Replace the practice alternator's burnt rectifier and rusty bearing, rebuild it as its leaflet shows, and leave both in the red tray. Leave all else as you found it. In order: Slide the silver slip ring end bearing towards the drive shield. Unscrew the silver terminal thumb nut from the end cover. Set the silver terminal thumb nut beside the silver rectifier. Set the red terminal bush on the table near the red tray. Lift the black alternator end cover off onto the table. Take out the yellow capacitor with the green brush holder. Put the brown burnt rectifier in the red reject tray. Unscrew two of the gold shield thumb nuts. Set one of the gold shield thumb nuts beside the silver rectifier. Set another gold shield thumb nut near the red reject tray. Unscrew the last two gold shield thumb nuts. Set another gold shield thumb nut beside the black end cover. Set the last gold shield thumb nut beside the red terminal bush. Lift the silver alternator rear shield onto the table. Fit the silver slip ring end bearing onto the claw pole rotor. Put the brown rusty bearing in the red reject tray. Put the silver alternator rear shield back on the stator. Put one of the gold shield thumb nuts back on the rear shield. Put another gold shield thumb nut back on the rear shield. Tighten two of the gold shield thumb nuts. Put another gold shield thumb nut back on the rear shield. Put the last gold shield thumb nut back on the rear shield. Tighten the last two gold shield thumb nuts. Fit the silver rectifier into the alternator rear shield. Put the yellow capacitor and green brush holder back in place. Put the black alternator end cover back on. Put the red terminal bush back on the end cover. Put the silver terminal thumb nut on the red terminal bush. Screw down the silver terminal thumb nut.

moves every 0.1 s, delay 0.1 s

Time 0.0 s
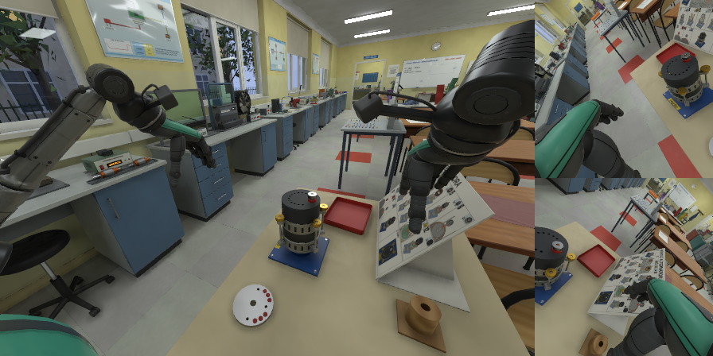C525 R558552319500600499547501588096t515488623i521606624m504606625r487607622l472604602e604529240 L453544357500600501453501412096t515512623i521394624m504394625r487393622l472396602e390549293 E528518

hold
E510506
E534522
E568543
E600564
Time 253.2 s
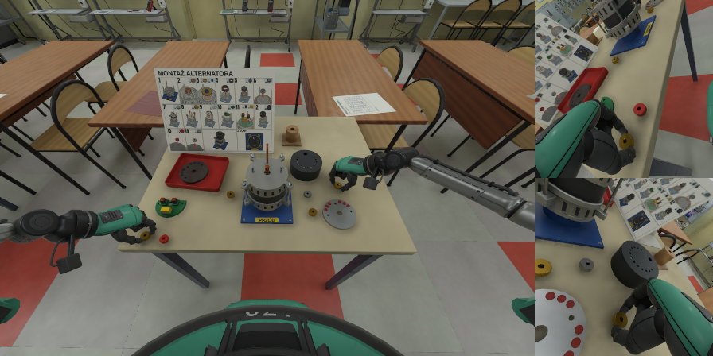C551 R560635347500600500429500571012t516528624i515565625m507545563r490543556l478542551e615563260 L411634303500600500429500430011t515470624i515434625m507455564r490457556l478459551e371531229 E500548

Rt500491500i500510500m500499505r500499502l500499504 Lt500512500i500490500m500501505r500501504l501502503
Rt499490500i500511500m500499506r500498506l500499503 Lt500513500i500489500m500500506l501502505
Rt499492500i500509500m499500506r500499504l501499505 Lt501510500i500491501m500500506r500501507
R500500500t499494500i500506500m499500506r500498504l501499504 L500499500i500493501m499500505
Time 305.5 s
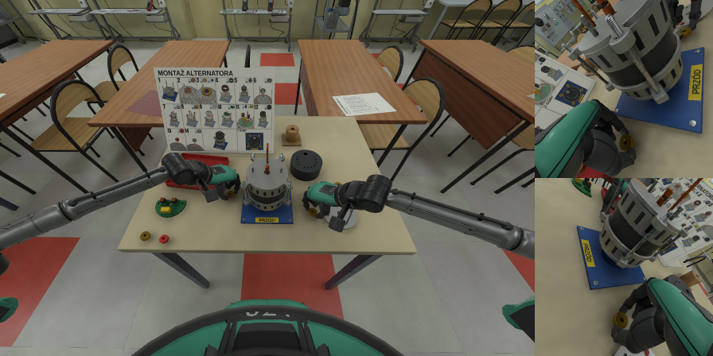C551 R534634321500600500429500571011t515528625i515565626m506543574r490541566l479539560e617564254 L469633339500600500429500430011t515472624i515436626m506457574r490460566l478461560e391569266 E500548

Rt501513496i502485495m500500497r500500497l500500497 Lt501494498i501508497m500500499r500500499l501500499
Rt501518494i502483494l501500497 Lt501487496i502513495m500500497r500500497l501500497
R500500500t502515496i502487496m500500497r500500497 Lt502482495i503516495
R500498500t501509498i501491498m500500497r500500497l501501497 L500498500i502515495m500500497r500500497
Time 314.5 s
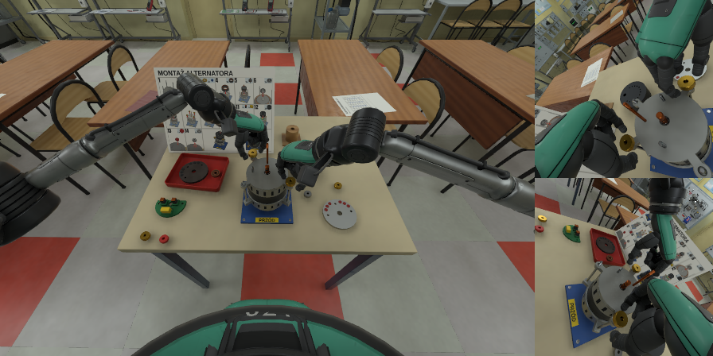C551 R514596322500600501428500570020t515522624i515572626m507543574r490540566l479539560e609560271 L489595349500600500418500443020t515478624i515429625m506457574r490460566l479461559e404560285 E500548

L500500500
hold
hold
L492500503
R499500498 L485500506
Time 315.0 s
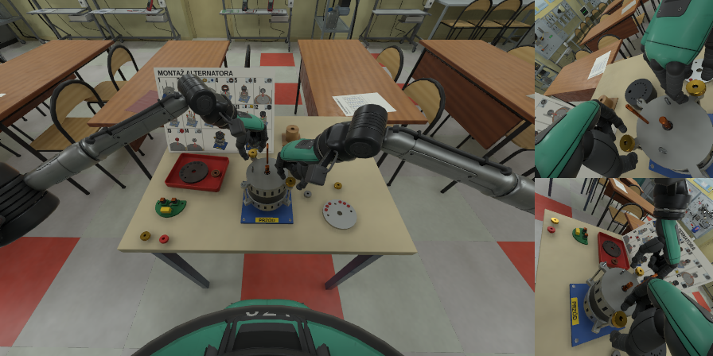C551 R514596322500600500424500565020t515522624i515572626m507543574r490540566l479539560e609560271 L489595348500600500423500437020t515478624i515429625m506457574r490460566l479461559e403561284 E500548

R496500491 L485500500
R495500485 L489500492e488496492
R502500485 L497499491
R509500490 L505499494
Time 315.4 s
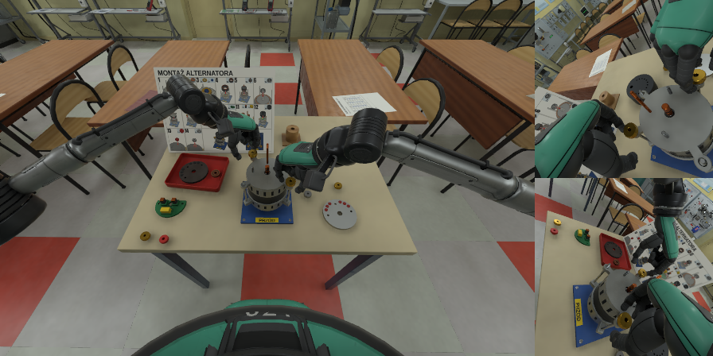C551 R513596318500600501424499565020t515522624i515572626m507543574r490540566l479539560e609560270 L484595348500600500423500437021t515478624i515426626m506457574r490460566l479461559e399560281 E500548

R509500499499500500500 L509500493i501506499
R505500506 L508500492
R505500508i499497499 L506500490i502508499
R507500508i499496499 L505500490i502511499
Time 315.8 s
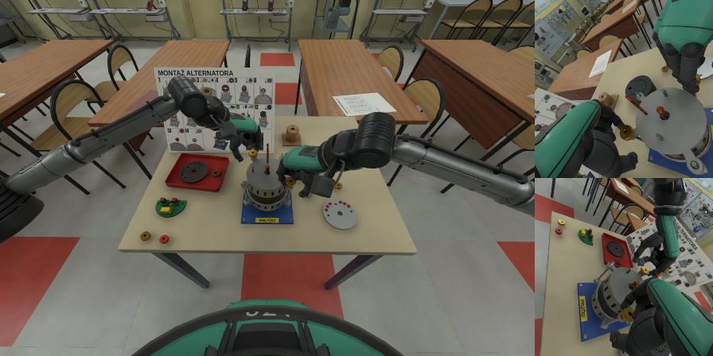C551 R515596317499600500424500565022t515522624i516574626m506543574r490540566l479539560e612559268 L486595347500600500423500436023t515478624i514422626m506457574r490460566l479461559e400560282 E500548

R509500507i499494499 L502500489i502513499
R510500505i499492499 L498500488i502514499
R510500502i499490499 L493500491i501514498
R510500498i500488498 L492500494i501513498
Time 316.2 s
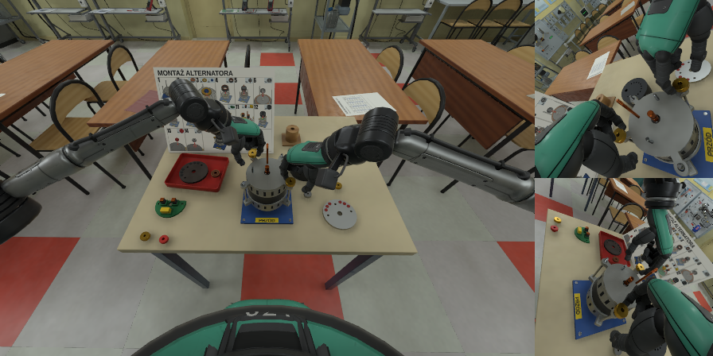C551 R517596320499600500424500565024t515522624i515578626m507543574r490540566l479539560e612558267 L487595342500600500422500437022t515478624i516425626m506457574r490460566l479461559e398560280 E500548

R508500494i501488498 L503500493
R506500493i502487498 L515500495i499503500
R506500503i502487498 L514500515i499495501
R502499514e497498507 L502499535i499492501
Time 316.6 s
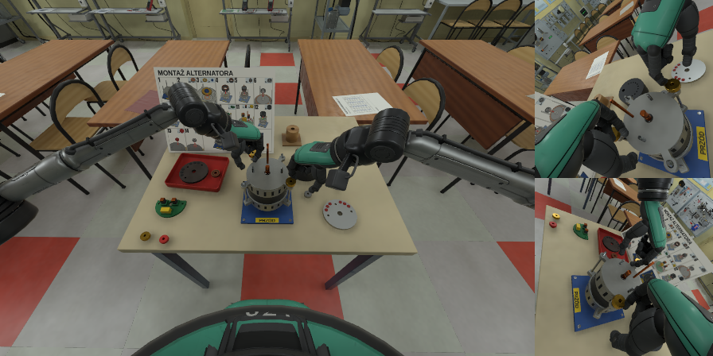C551 R521597319500600500425500566021t515522624i514572625m507543574r490540566l479539560e615556264 L488595340500600500422500437016t515478624i516437624m506457574r490460566l479461559e399560280 E500548

R481499510i501498500 L487499524
R463500496i500505501 L478500503i499495500
R476500482i499507502 L486500493
R499500476i500506501 L500499493i500501500
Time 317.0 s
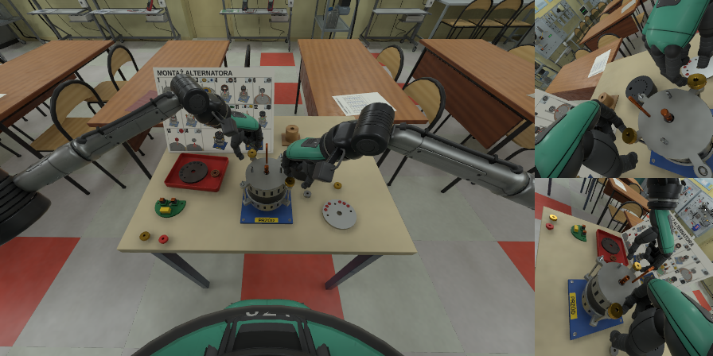C551 R515596322500600500424500565018t515522624i515566624m507543574r490540566l479539560e609559270 L484595348500600499422499437021t515478624i515427625m506457574r490460566l479461559e400560281 E500548

R510499487i500503501 L507498492
R507499501 L509499492i501507500
R505500507 L507500491i502509500
R506500508i499495499 L504500491i502511499
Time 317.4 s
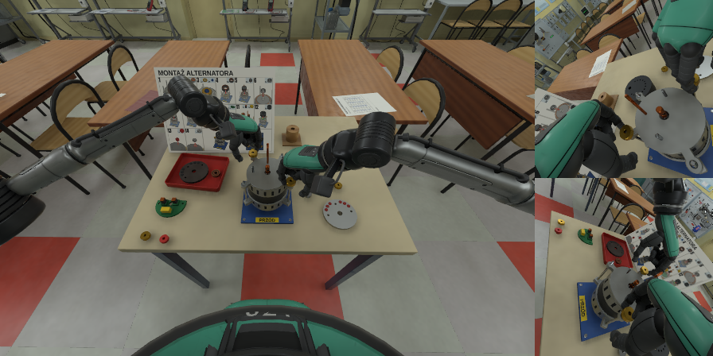C551 R515596317499600500424500565022t515522624i516575626m507543574r490540566l479539560e611558269 L486595346500600500423500436024t515478624i514421626m506457574r490460566l479461559e400560282 E500548

R508500507 L501500489500500500500i502512499
R509500505i499492498 L498500489i502514498
R511499503i499490498 L494500491i502514498
R511499499i500488498 L492500493i501514498
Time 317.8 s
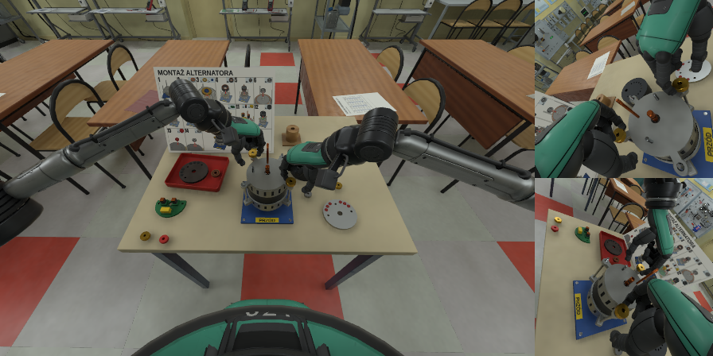C551 R517596320500600500424500565024t515522624i515578626m507543574r490540566l479539560e612558268 L487595342500600500422500437022t515478624i515424626m506457574r490460566l479461559e399560280 E500548

R509500494i501487499 L502499493
R506500493i502487499 L515499495i499503499e508499507
R506500503i502487499 L514499515i499494501
R502500513i502489498 L502500535i499492501
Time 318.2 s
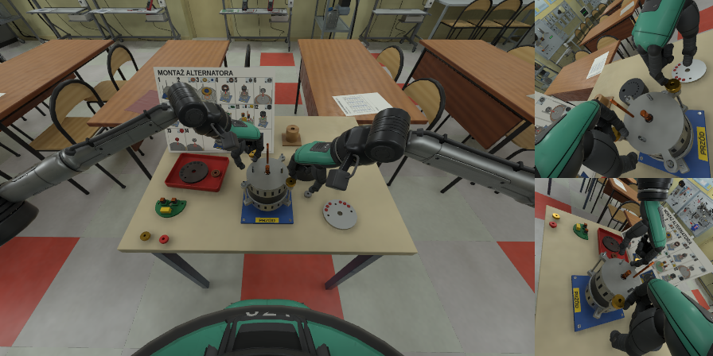C551 R522596319500600500425500566021t515522624i514573625m507543574r490540566l479539560e615556264 L488595340500600500423500437016t515478624i516437624m506457574r490460566l479461559e399560280 E500548

R481500509i501497499 L487500524i499493501
R462500496i500505501 L478500503i499496500
R476499483i499508502 L486500493
R499499476i500506501 L499500492i500501500
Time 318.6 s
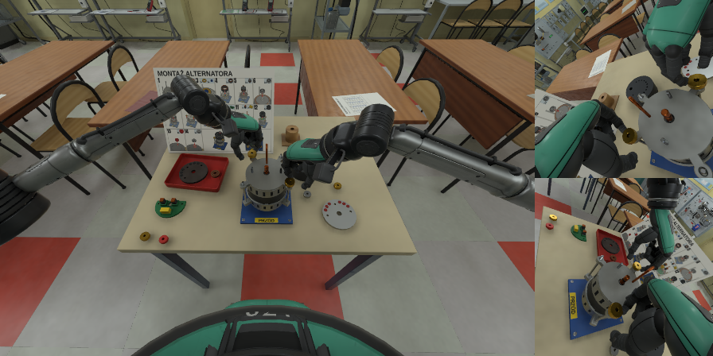C551 R515597322500600499424500565018t515522624i515566624m507543574r490540566l479539560e609559270 L484595348500600500423500437020t515478624i515428625m506457574r490460566l479461559e399560281 E500548

R510499487 L507499492
R507500501 L509499492i502506500
R505500508i500497499 L508500491i502509500
R506500508i499496499 L504500491i502511499
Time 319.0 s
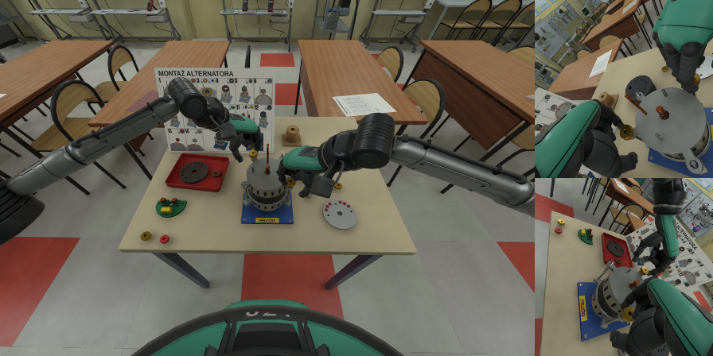C551 R515597317499600500424500565022t515522624i516575626m507543574r490540566l479539560e611559268 L486595347500600500423500436024t515478624i514421626m506457574r490460566l479461559e400560282 E500548

R508500507i499494499 L501500489i502512499
R509499505i499492499 L498500488i502513498
R511499502i500490499 L493500491i502514498
R511500499i500488499 L492500494i501512498
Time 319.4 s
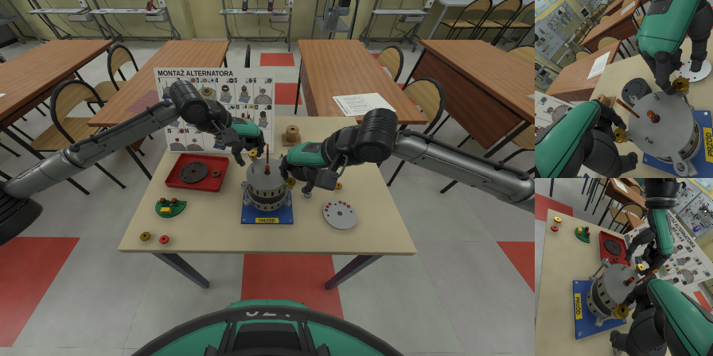C551 R517597320500600500424500565024t515522624i514578626m507543574r490540566l479539560e612558267 L487595342500600500423500437022t515478624i516425626m506457574r490460566l479461559e399560280 E500548

R508500494i501487499 L503500493i500508498
R506500493i502487499 L515499494i499503499
R506500503 L514499515i498495501
R502500514i502490498 L502499535i499493502
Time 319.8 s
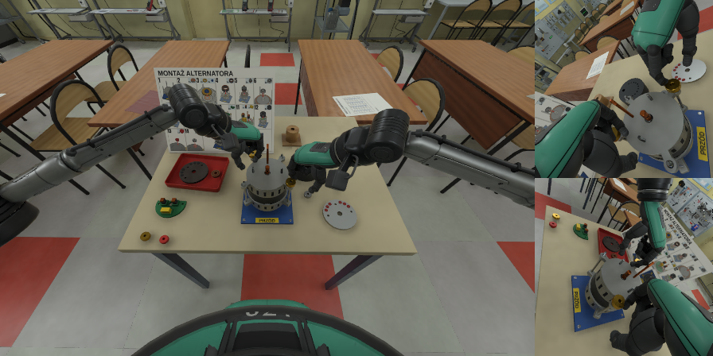C551 R521597319500600500425500566021t515522624i514572626m507543574r490540566l479539560e615557264 L488595340500600500423500437016t515478624i517437624m506457574r490460566l479461559e399561280 E500548

R481499510i501498499e486506519 L487500524i499493501
R463500496i500505501 L478500503
R476500483i499508501 L486500493
R499499475i500506501 L500499493e497497499
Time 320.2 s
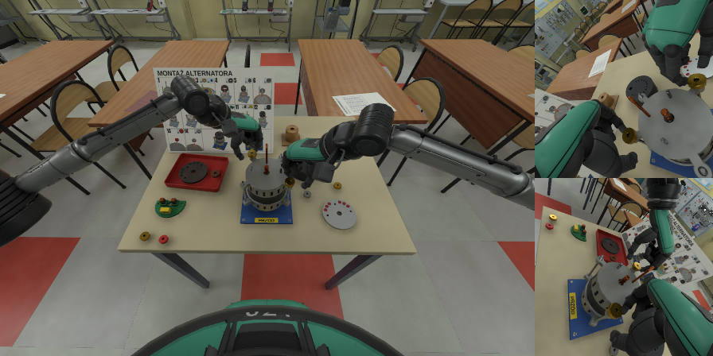C551 R515597322500600500424500565018t515522624i515566624m507543574r490540566l479539560e609559270 L484595348500600500423500437021t515478624i515427625m506457574r490460566l479461559e400560281 E500548

R510499487 L507499492
R507500501 L509499492i501506500
R505500507i500497500 L507500491i502509500
R506500508 L504500490i502511499
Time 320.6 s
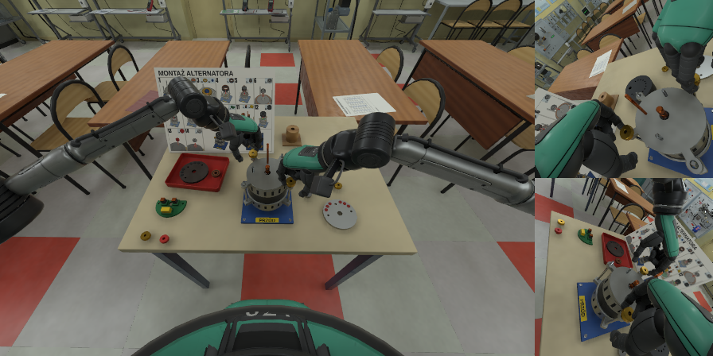C551 R515597317499600500424500565022t515522624i516575626m507543574r490540566l479539560e611558269 L486595347500600501423500436023t515478624i513422626m506457574r490460566l479461559e400560282 E500548

R508500507i499494499 L501501489i502512499
R510500506i499492499 L498501489i502513498
R511500503i499490498 L493500491i502514498
R511500499i500488498 L492500493i501513498
